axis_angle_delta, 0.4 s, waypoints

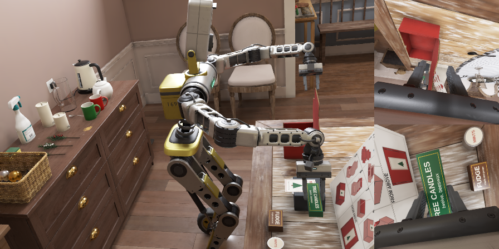R 507 -476 126, 1 -34 -94, -100 0 -1, 44. L 561 235 218, 2 -67 -75, 100 -1 3, 44. Base. Camera 396 -1500 996, -25 85 -47, 97 20 -15

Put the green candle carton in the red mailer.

right position: -1.2 14.8 0.3; rotation: 0.14 0.95 0.28 0.1; gripper: 4.0
left position: 0.0 0.0 0.0
base: 0.0 0.0 0.0
